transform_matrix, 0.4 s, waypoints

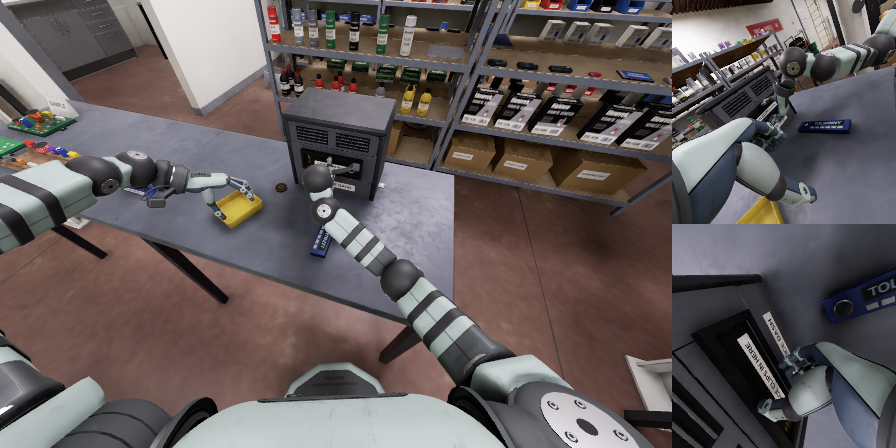R 691 -2 130, 100 -9 -3, -3 1 -100, 48, tips 13 10 105, 17 71 106, 3 71 106, -11 71 102. L 520 236 152, -16 -39 -91, -56 79 -24, 69, tips 12 2 104, 18 -80 106, 3 -80 105, -10 -81 102. Base. Camera 130 0 570, 61 -2 -79, -4 -100 0
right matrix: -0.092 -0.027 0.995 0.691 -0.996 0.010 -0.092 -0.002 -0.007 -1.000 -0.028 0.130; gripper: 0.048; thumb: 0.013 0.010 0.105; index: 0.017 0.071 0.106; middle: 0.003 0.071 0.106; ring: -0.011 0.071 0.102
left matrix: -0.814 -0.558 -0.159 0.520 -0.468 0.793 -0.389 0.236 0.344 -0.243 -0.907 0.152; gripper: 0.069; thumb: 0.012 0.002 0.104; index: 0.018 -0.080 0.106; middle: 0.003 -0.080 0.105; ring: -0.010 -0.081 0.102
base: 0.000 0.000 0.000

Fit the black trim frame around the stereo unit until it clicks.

right matrix: -0.086 -0.031 0.996 0.707 -0.996 0.008 -0.085 -0.009 -0.005 -0.999 -0.032 0.131; gripper: 0.050; thumb: 0.013 0.007 0.104; index: 0.017 0.071 0.105; middle: 0.003 0.070 0.105; ring: -0.011 0.070 0.102
left matrix: -0.814 -0.558 -0.159 0.519 -0.468 0.794 -0.389 0.236 0.344 -0.242 -0.907 0.152; index: 0.018 -0.080 0.105
